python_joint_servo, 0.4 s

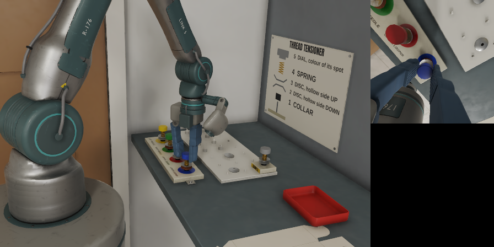R joints 25 23 126 -1 32 166, 414 -184 60, -1 0 -100, -18 -98 1, 28. Torso joints 124. Base. Camera -549 -507 517, 89 32 -33, 34 -94 2
arm.servo_j([0.441, 0.400, 2.191, -0.015, 0.554, 2.899])
arm.gripper.move(0.028)
torso.move(0.124)
base.move(0.000, 0.000, 0.000)

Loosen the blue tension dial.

arm.servo_j([0.432, 0.407, 2.175, -0.004, 0.565, 2.418])
arm.gripper.move(0.001)
